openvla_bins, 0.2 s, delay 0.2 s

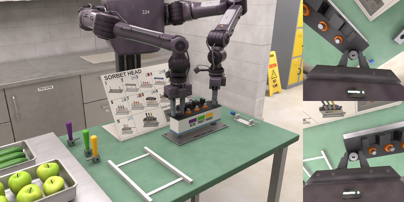R 110 47 1219, 2 93 36, 88 -18 44, 32. L 292 -2 1334, 2 94 35, 27 -34 90, 30. Base. Camera 604, -2 -93 -36

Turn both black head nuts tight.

128 128 128 128 128 128 101 128 128 128 128 128 128 105 128 128 128
